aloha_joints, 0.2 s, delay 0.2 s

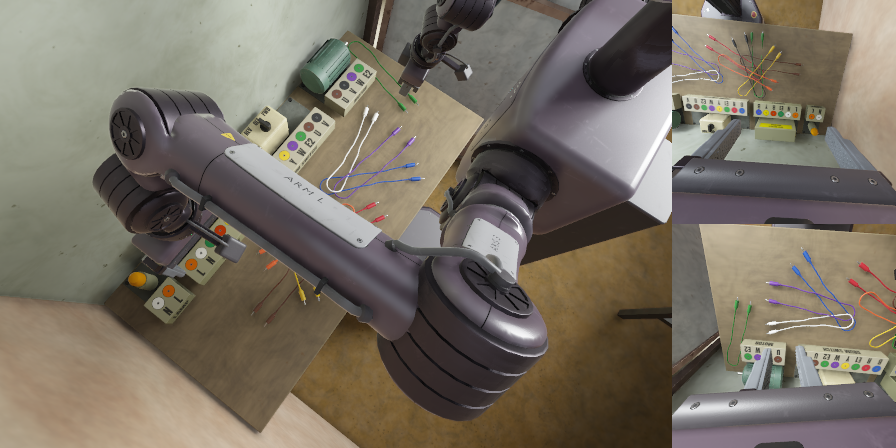R joints 148 -1 -142 136 -26 12 -163, 332 -94 1144, 12 -6 -99, -15 99 -7, 30. L joints 1 139 -4 99 -77 47 102, 385 475 1368, 0 0 -100, 0 100 0, 110. Torso joints 929. Base. Camera 173 475 1939, 11 -23 -97, -81 -59 5
[0.014, 2.419, -0.076, 1.726, -1.346, 0.828, 1.784, 1.00, 2.575, -0.013, -2.483, 2.370, -0.451, 0.203, -2.841, 0.27, 0.929, 0.000, 0.000, 0.000]

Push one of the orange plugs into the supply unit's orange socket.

[0.015, 2.420, -0.073, 1.728, -1.347, 0.828, 1.786, 1.00, 2.575, -0.011, -2.485, 2.372, -0.450, 0.202, -2.842, 0.27, 0.929, 0.000, -0.011, 0.000]
